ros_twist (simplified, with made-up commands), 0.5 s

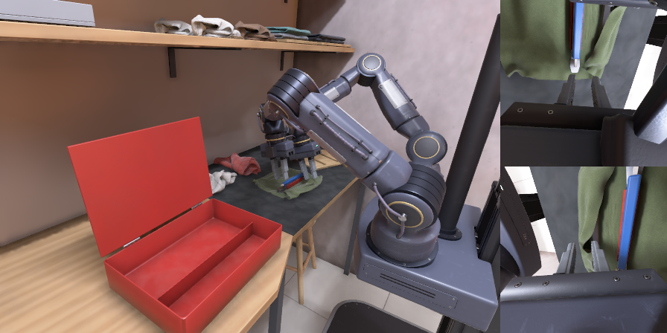R 397 -84 48, -38 4 -92, 92 -10 -39, 25. L 463 26 69, -25 3 -97, -96 11 26, 26. Base. Camera 57 845 471, 51 -77 -38, -83 -56 2

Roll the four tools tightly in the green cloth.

right_twist: {linear: {x: -0.017, y: -0.001, z: -0.009}, angular: {x: 0.00, y: 0.03, z: 0.00}}
right_gripper: {position: 0.025}
left_twist: {linear: {x: 0.000, y: 0.000, z: 0.000}, angular: {x: 0.00, y: 0.00, z: 0.00}}
left_gripper: {position: 0.026}
cmd_vel: {linear: {x: 0.000, y: 0.000}, angular: {z: 0.000}}
